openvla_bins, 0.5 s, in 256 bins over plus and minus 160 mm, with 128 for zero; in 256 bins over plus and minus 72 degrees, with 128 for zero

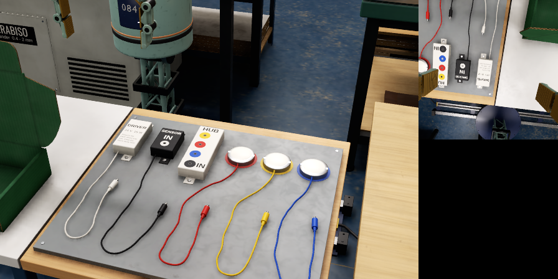R -226 -218 1231, 1 81 59, -95 -17 25, 176. Base. Camera 853, -1 -81 -59

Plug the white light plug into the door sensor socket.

128 128 128 128 128 128 255 127 199 118
